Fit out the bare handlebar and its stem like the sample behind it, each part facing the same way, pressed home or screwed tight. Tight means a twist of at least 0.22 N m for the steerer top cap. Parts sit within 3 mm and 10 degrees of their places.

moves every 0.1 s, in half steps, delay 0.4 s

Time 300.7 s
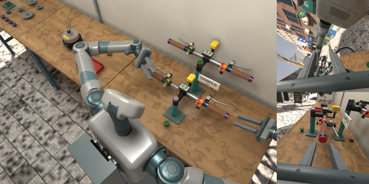C555 R609774386431538561566500575040e610732273 L497734441534498406453586481040e390730495

R521528499499512497500
hold
hold
hold
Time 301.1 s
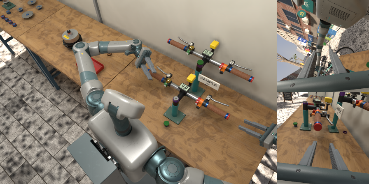C555 R618784385440540569576501566040e609736271 L497734441534498406453586481040e390730495

hold
B504499504
B514495516
B527490531
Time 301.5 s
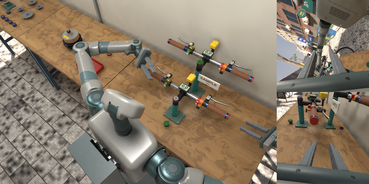C555 R620787385443540571578500563040e609736271 L497734441534498406453586481040e390730495

R504504505499500502500 B535487539
B533488537
B523492525
R489490492
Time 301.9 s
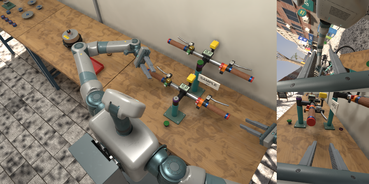C555 R622786394440540569575499566040e618736281 L497733445538498408454586479040e389730494

hold
hold
hold
hold
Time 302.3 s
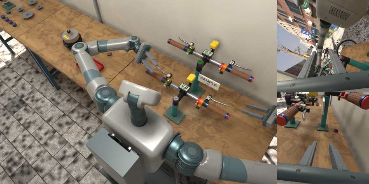C555 R629788413434540563569501572040e632736298 L501734454545497411455586475040e386729493

hold
hold
hold
hold
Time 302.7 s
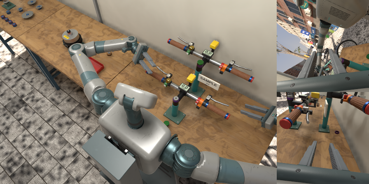C555 R627787412434540564570500572040e631736298 L499734452545498411456586475040e386730492

hold
hold
R490506524501502498509
R479514548503504499515
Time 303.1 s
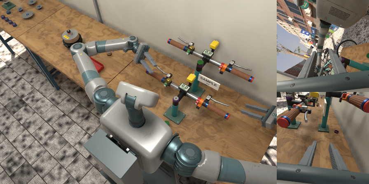C555 R627786412434540564570500572040e631736297 L499734452545498411456586475040e386730492

R463524580504504497500
R453530599504506497500
R448534613502508496500
R445534618502512496500e505526581
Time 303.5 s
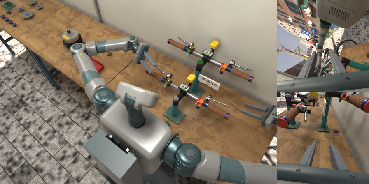C555 R626788415435540564570500571055e631737299 L499734453545498411455586475040e386730492

R444534620501512498500e502524587
R444532620501514498500e500520590
R444530620498514499500
R445528622498514499500
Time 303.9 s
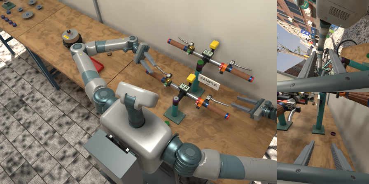C555 R618794434438540567573498568055e632742311 L499734453545498411455586475040e386730492

R446524621497514501500
R447522614497512501500
R454518600496512500500
R461514583
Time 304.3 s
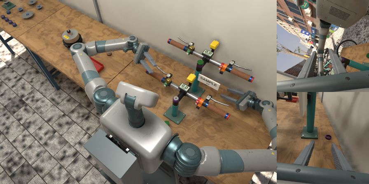C555 R608799455443541572578498563055e632745326 L499734453545498411455586475040e386729492

R470512561497506501500
R478510543
R488506523
hold
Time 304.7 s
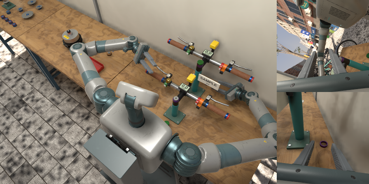C555 R600803473448542574582500558055e629747342 L499734453545498411455586475040e386729492

hold
hold
hold
hold
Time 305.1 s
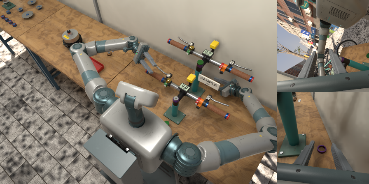C555 R597805479449543574582500557055e627748348 L499734453545498411456586475040e386729492

hold
R502498496
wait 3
R491518509
R484538518e484526535
R480548526
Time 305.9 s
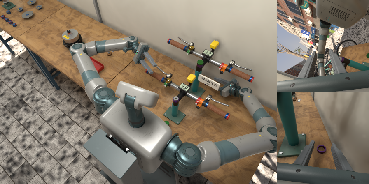C555 R597805479449542575582500557055e627748347 L499734453545498411456586475040e386729492

R483544523
R486532518
R491522509
R494512503501500498500
hold
